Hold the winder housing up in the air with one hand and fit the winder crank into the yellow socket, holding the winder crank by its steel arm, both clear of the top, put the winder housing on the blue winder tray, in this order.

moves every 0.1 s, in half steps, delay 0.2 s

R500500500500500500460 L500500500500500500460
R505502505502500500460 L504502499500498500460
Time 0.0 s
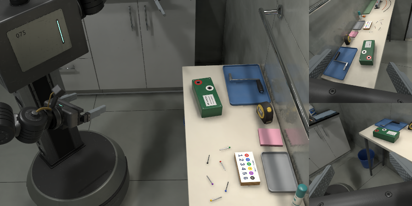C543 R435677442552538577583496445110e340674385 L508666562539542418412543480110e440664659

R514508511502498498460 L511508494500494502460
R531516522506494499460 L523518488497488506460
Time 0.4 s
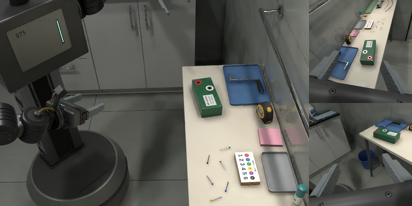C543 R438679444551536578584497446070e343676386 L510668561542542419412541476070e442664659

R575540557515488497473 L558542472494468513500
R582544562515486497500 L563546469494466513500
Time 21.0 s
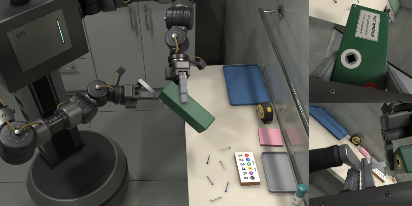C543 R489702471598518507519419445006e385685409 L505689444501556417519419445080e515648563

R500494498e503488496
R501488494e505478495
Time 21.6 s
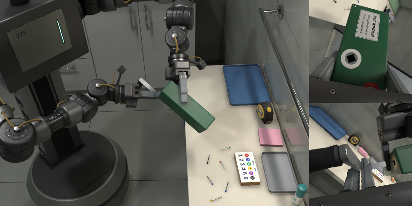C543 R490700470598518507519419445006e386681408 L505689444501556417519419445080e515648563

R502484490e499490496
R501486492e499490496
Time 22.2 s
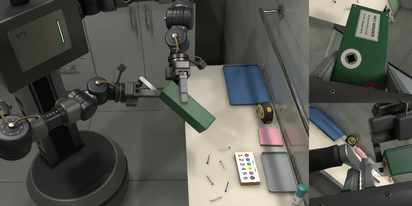C543 R491696468598519507519419445006e386676406 L505688444501556417519418445080e515648563

hold
hold
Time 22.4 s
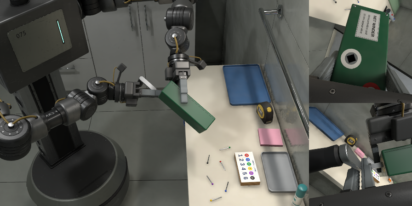C543 R491695467598518507519419445006e385675406 L505689444501556417518419445080e515649563

R498494498500500498500
R501488494 L497496504
R501486492498502498500 L497498504
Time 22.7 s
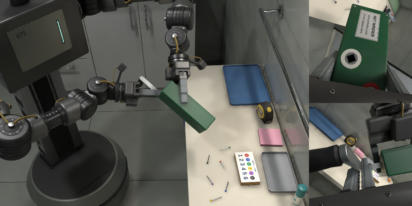C543 R491695467598518507519419445006e385675406 L505689444501556417518419445080e515649563

R502482490 L497500506498500498500
R504482489497502495500 L495504507
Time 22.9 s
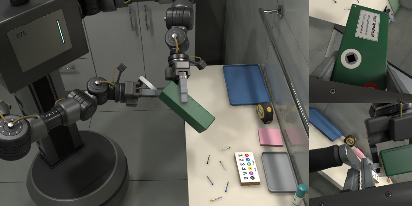C543 R491695467598517507518418445006e385675406 L505689444501556417519418445080e515649563

R504478489 L494506509499502496500
R502482488497504493500 L494508509
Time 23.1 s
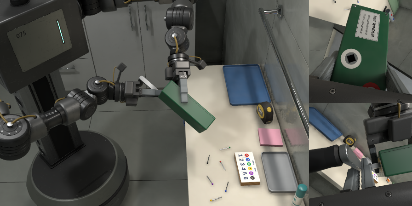C543 R491694466598517506518418446006e385674405 L505689444502556417519418446080e515649564

R504480489 L494510509501504496500
R505478487498506491500e504490501 L494514511
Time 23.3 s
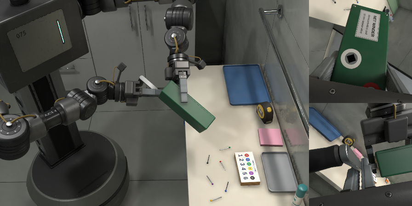C543 R491693465598517506518418446006e385674405 L505689444502555417518418446080e515649564

R507474485498506491500e508480501 L495514513501504494500
R504480489497504493500e510476502 L496510511
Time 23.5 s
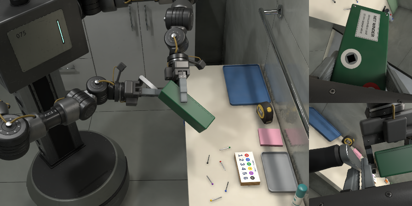C543 R492692465599516506517417446006e385673405 L505689444501555417518418446080e515649564

Re504476499
R503480486
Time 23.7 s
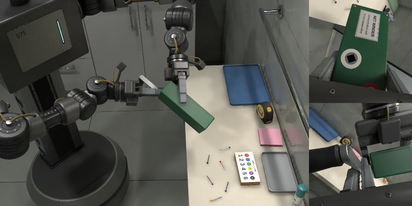C543 R492692465599515505516417447006e386671405 L505689445502555416517417446080e515649564

R505480487499504496500 L497508508
R504482489500502498500 L497504504502502498500
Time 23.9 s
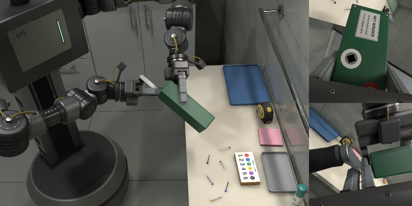C543 R492692465599515506516417447006e386669405 L505689445502555416517417446080e515649564

R503486492502502500500 L500498502502500500500
R501494496504500503500 L498494500502500502500
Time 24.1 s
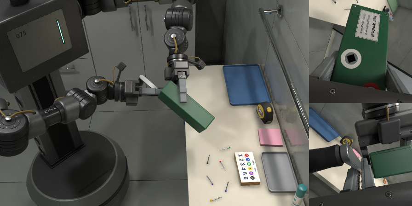C543 R492691464599516506517417447006e386668405 L505689444502555416517418446080e515649564

R500500502504500503500 L498492498
R497502504502500502500 L498490498500500502500
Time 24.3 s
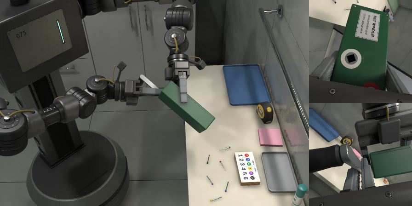C543 R492691464598517506518418446006e386668404 L505689444501556417518418445080e515649563

L498490500
R499500504 L498492502498498500500
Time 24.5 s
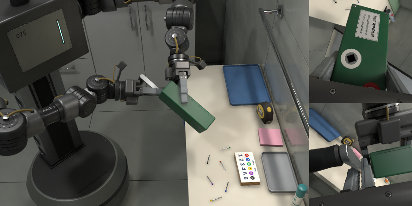C543 R492691464598518506518419445006e386668404 L505689444501556417518419445080e515649563

R500500502500498500500
L498494502
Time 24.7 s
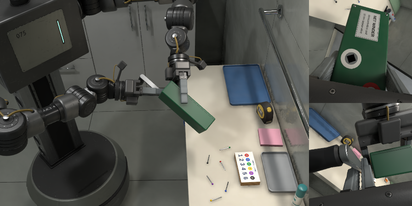C543 R492691464598518506518418445006e386667404 L505689444501557418519419445080e515649563

hold
hold
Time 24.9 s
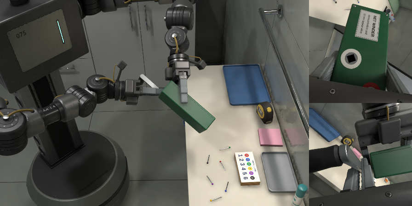C543 R492691464598518506518418445006e386667404 L505689444501556417519419445080e515649563

R498498502500500500510
R498498502500500500507
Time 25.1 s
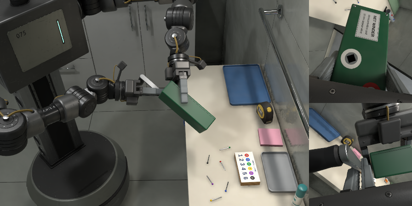C543 R492691464598518506518418445006e386668404 L505689444501556417519419445080e515649563

hold
hold
R496498501
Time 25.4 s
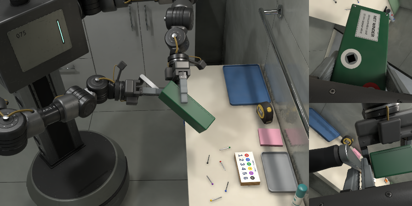C543 R492691464598518506518418445014e386668404 L505689444501556417519419445080e515649563

R490498500
R476496500
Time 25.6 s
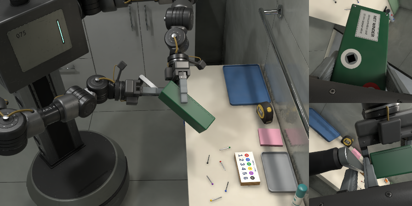C543 R492691464598518506518418445013e385667404 L505689444502556417519418445080e515649563

R462494497
R444492494500500500540
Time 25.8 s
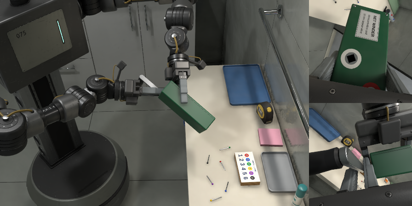C543 R491691464598518507518418445013e385667404 L505689444501556417519418445080e515649563

R429492487500500500540
R418492479500500500540 L501496506500502498500
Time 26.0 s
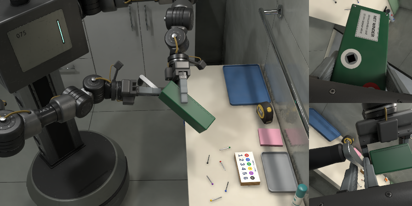C543 R487690463598518506518418445013e381667401 L505689444501556417519418445080e515649563

R410492471500500500540 L506500513501504494500
R407494467500500500540e422508459 L515506527502508490500
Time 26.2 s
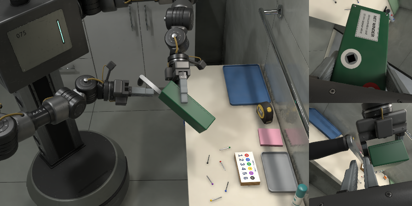C543 R479689462598518506519418445023e375667397 L505689444501556417519418445080e515649563

R403494464500500498540e408508459 L525512543505510485500
R409494465500500498540e409512465 L536518559508514477500
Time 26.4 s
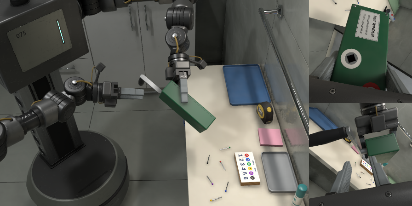C543 R470689459598518506519418445051e367668393 L506689445501556417515418444080e515649565

R416494468500500500539e412516472 L544522571509518471500
R435494476e428510481 L551524576509520471500
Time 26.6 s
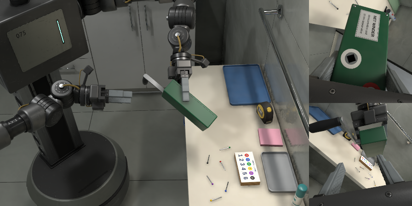C543 R460688455598518507518419445078e358669389 L509691450501558419508419442080e515649570

R454496483e448506486 L554528581512520470500
R475498491e473502493 L553528579512520470500
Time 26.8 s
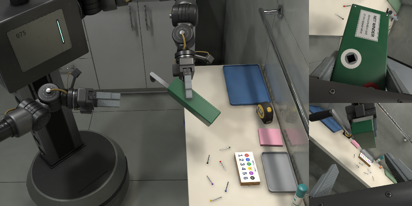C543 R452688452598518506518419445107e350670387 L514694457502560420495420440080e514649577

L553528579510522467500
R496498499 L553526579510522467500
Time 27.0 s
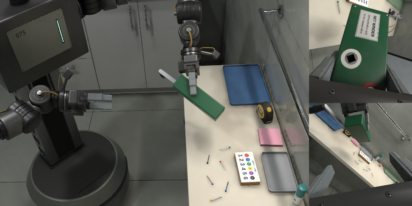C543 R449688450598518506518419445110e347671386 L520697465503563423482424437080e514650583

L553526579510520467500
L553526579512520470500
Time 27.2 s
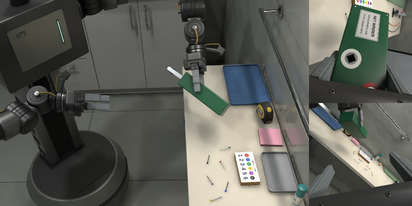C543 R448688450598518506518419445110e347670386 L525701473504565424468429437080e512650589

L555528579512520468500
L559526578510520467500
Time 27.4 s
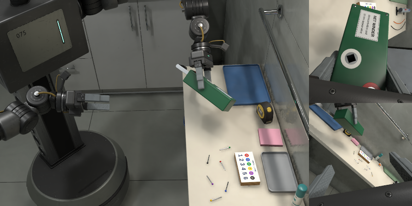C543 R448688450598518506518419445110e347670386 L531704481506567426456436438080e511651594

L559528578510522467500
L561526576510520467500e485498536
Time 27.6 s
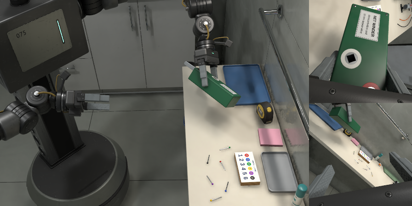C543 R448688450598518506518419445110e347670386 L537707489508569429444444439080e510652598

L561526576510520467500
L561524576510520467500
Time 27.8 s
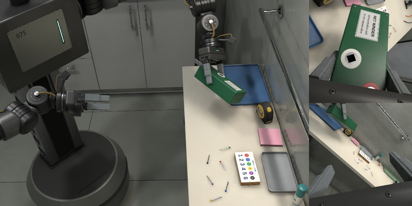C543 R448688450598518506518419445110e347670386 L543710497510571430433453443080e508652602

L561526576512520468500
L561526576510520467500
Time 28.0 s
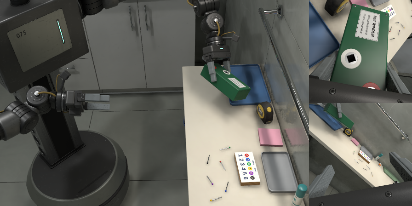C543 R448688450598518506518419445110e347670386 L549713504513572431424463447080e507653605

L563524577510520467500
L560526570510520469500
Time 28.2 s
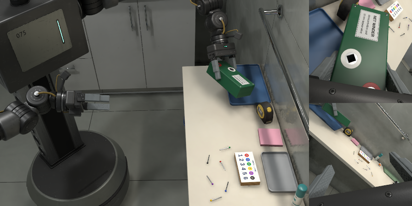C543 R448688450598518506518419445110e347670386 L556717512516573433417474451080e506653608

L558528561509516473500
L552532548506512479500
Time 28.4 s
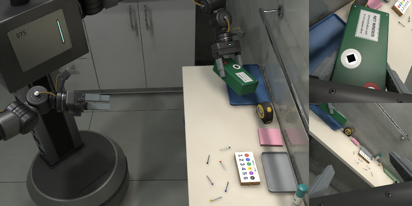C543 R448688450598518506519419445110e347670386 L562720520519573434411485458080e505654609

L545530533505508485500
L533524518504504491500
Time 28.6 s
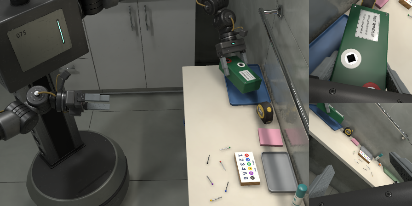C543 R448688450598518506518419445110e347670386 L568724525521573435407494463080e505656609

L521516508
L510508502
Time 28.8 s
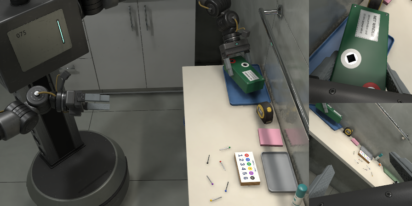C543 R448688450598518506519419445110e347670386 L573727528522573435406498465080e506657607

L502500500500500498500
hold
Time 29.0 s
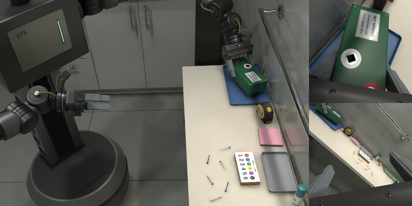C543 R448688450598518506519419445110e347670386 L575729529523573436406499465080e507657605

hold
hold
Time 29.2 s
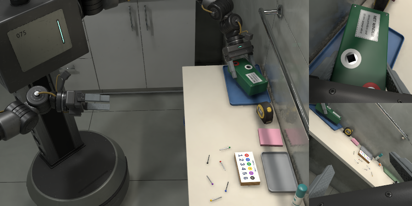C543 R448688450598518506518419445110e347670386 L575730529523573436406499465080e507657605

L498492500
R496498497 L498490500500500498500
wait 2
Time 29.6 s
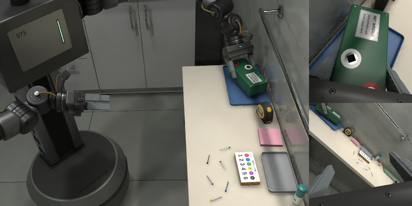C543 R448688450598518506518419445110e347670386 L575730529523573436406499465080e507657605

hold
hold
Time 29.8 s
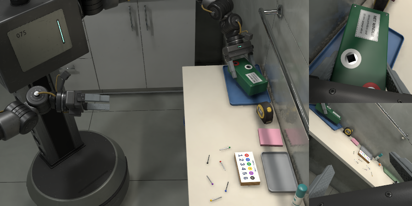C543 R448687450598518506518419445110e346670386 L575729529523573436406500466080e507657605

L498498502
L498504502
L497512504
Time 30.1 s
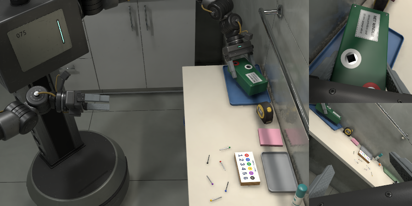C543 R448687450598518506519419445110e346670386 L575730529523573436406499466080e507657605

L497516504
L496514501
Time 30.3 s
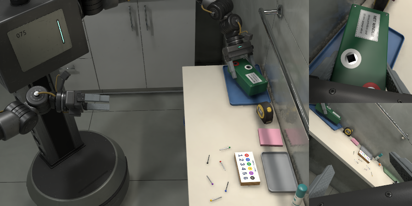C543 R448687450598518506518419445110e346670386 L575731529523573436406500466080e507658605

L496508499
L498504502
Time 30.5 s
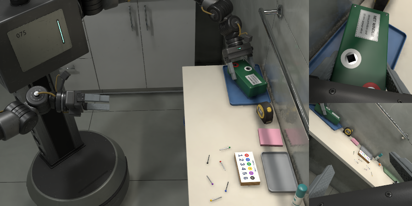C543 R448687450598518506519419445110e346670386 L575733529523573436406499466080e507659605

L498500502
R498500500
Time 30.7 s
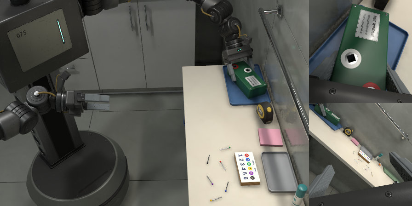C543 R448687450598518506519419445110e346670386 L575734529523573436406499466080e507659605

hold
hold
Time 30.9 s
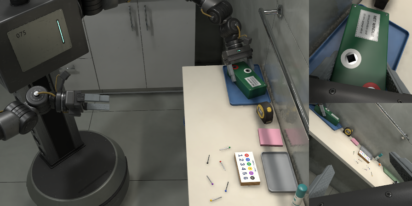C543 R448687450598518506518419445110e346670386 L575735529524573436406500465080e507659605

hold
L498494502
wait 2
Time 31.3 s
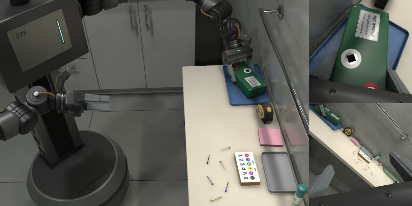C543 R448688450598518506518419445110e346670386 L575735529524573436406500466080e507659605

hold
L500498498500500500516
hold
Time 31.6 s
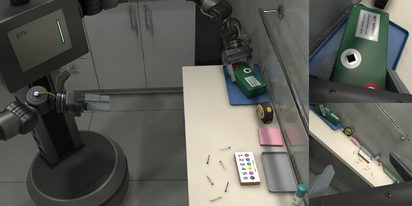C543 R448688450598518506518419445110e346670386 L575735529523573436406500466080e507659605

hold
hold
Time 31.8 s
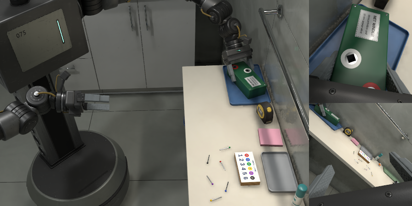C543 R448687450598518506518418445110e346670386 L575735529523573436406500465081e507659605

L498502502
hold
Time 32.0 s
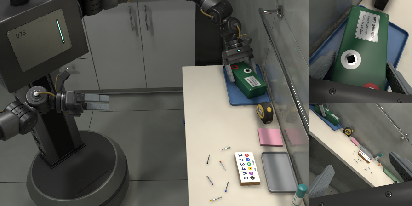C543 R448687450598518506518418445110e346670386 L575734529524573436406500466096e507659604

L500498502
L499490504
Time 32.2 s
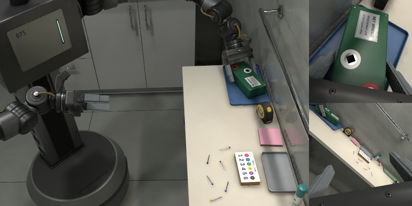C543 R448688450598518506518419445110e346670386 L575734529523573436406500466096e507659605

L497480506
L490464510502498500500
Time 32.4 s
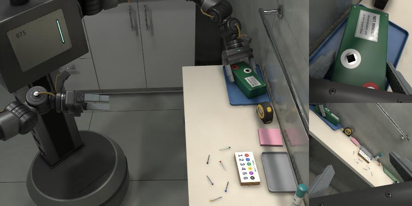C543 R448688450598518506518419445110e346670386 L575734529523573436406500466096e507659605

L481452517502496498514
L467442522505492495500
